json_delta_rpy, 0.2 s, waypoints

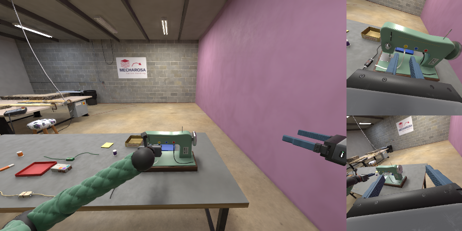R 522 -442 1209, 90 43 -7, 43 -90 -4, 110. L 729 106 1034, 94 -4 -33, -3 -100 2, 30. Base. Camera 152 -3 1406, 95 0 -31, 0 -100 0

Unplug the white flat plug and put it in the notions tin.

{"right": {"position": {"x": 0.1, "y": -0.1, "z": -0.1}, "rotation": {"roll": -0.1, "pitch": -0.1, "yaw": 0.0}}, "left": {"position": {"x": 22.2, "y": -13.1, "z": -29.4}, "rotation": {"roll": 1.1, "pitch": 0.5, "yaw": 3.0}}, "base": {"forward": 0.1, "left": -0.1, "turn_left": 0.0}}
